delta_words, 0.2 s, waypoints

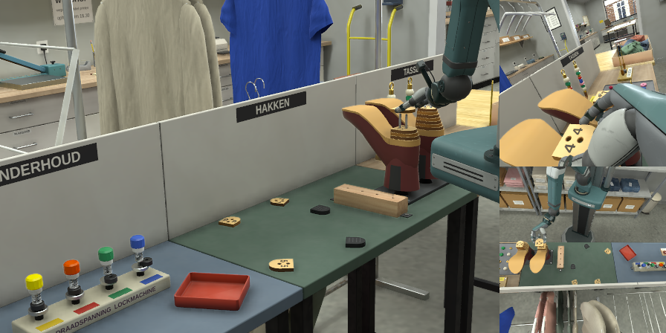R 413 379 1846, -67 50 55, 63 0 77, 32, tips 15 13 124, 15 78 126, 6 43 68. Base. Camera 1440, -1 28 96, 100 4 0

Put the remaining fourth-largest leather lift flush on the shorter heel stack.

R right 1 down 2 cw 1 tipleft 1 close 15t500504500i500496500m500500500
